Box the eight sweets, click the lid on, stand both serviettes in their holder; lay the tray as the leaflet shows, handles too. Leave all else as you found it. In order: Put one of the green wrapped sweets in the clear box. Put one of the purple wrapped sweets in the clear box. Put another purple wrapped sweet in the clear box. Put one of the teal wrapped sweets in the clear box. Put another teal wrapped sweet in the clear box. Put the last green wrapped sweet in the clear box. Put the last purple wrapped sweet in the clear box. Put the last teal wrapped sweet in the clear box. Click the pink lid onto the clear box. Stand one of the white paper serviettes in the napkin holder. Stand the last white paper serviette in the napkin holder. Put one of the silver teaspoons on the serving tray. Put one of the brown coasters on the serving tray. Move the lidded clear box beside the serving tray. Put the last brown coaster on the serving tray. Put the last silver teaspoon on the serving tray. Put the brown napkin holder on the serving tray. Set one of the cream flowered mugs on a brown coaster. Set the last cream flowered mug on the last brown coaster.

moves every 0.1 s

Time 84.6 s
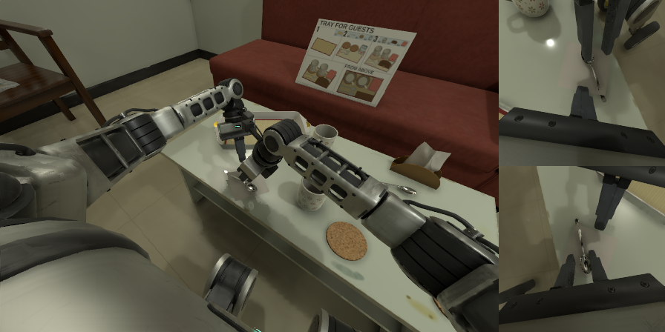C547 R494616345465589529564500577026e559570273 L492618361515586452405500469000e442566328 E528548

R488530511 L502512496
R492521507 L501511496
R496512504 L501510496
L501507497
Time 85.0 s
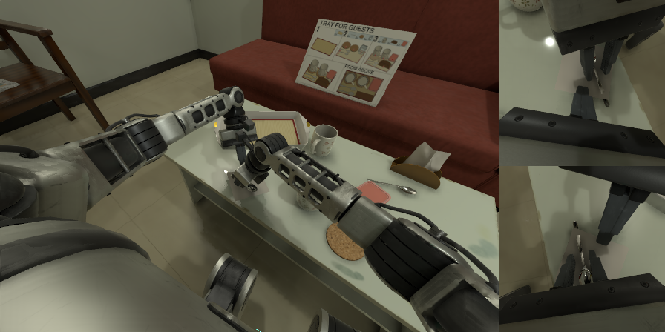C547 R490626348465589529564500577026e551571273 L493623359515587452405500469000e442568327 E528548

hold
hold
R500500500500500500473
hold
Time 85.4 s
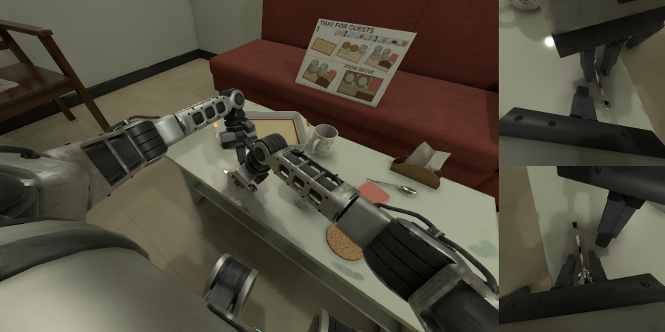C547 R490626349465589529564500577011e550571273 L493624359515587452405500469000e442568327 E528548

hold
hold
L500500500
L501505497
L502509494
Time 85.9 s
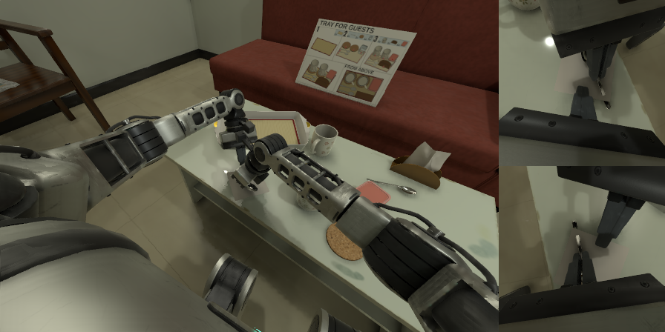C547 R490626349465589529564500577004e550571273 L493625358515587452405500469000e442569327 E528548

L502508495
L501505498
R497499499 L500504499
R495499497
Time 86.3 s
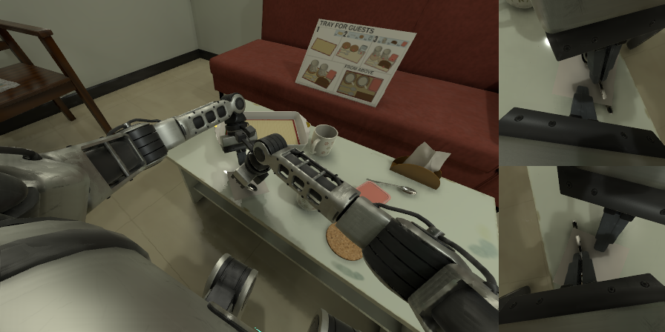C547 R489626348465589529564500577004e550571274 L493627357516587452405500469000e441570326 E528548

R493499496
R491499495e499498501
R489498494
R487498493
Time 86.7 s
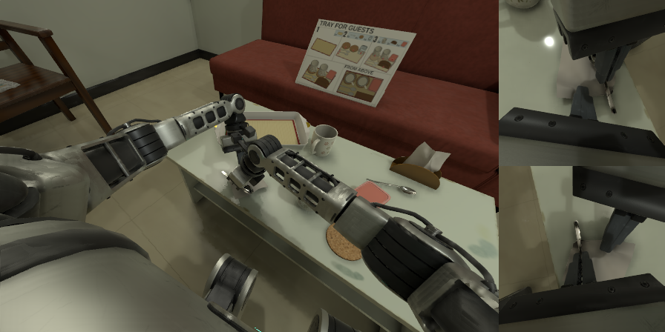C547 R487625347466589530565499576004e550571274 L493627357515586452405500469000e441570326 E528548

R486498493
R491498495
R494495496
R495493497
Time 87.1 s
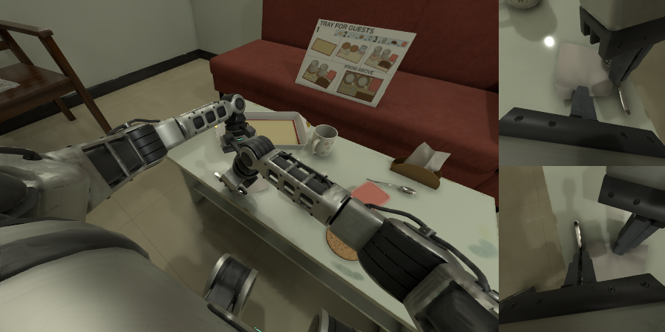C547 R482624344465589529564500577004e548571274 L493627357515586452405500469000e442570326 E528548

R497495499
R499498500
hold
hold
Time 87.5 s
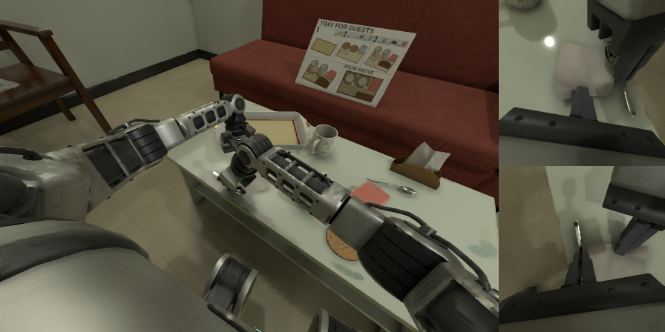C547 R481622344465589529564500577004e548571274 L493627357515586452405500469000e442570326 E528548

R502485499 L500492501
R507470497 L499480503
R523464489500501500500 L496472511498499499500
R539466480 L492473518495500498527
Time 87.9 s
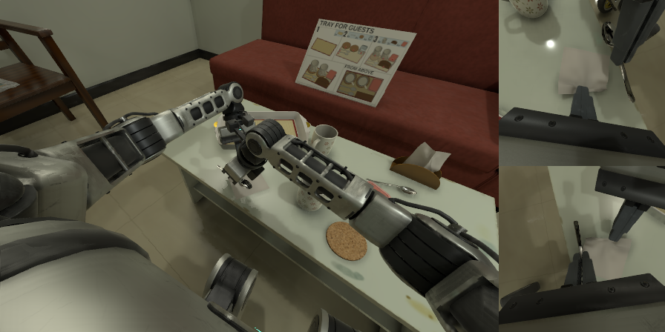C547 R488610340465589530564499577004e556569274 L492618360517585450405500469000e441567328 E528548

R550473474499502500500 L491477521495500498500
R555481472499503500500e556502480 L492483519495500499500
R557486471499503500500e555501474 L495491510
R558487470499502500500e551500470 L499497503
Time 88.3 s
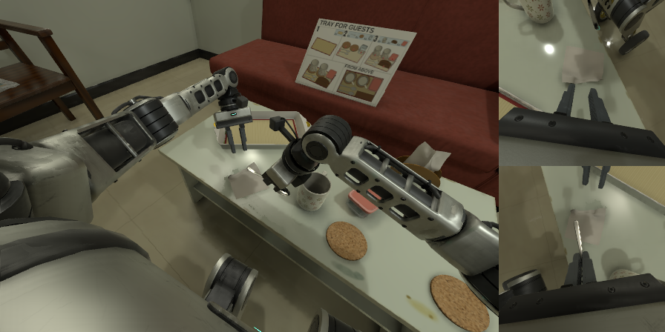C547 R512601328466589531567500574004e580570266 L489611366518582445405500469027e448560332 E528548

R557487470499502500500e548498466
R557488470499503500500
R558488470499503500500
R558488470499502500500
